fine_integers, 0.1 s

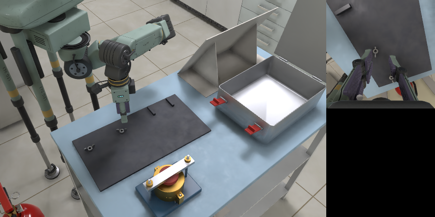R 556 -132 129, 1 1 -100, 66 -75 0, 34. Base. Camera 1025 -643 862, -36 59 -72, 85 53 1
55643,-13187,12855,-29378,-11107,-199,3404,0,0,0

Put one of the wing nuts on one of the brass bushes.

53682,-12878,9555,-29539,-10728,-64,3404,3,2,0
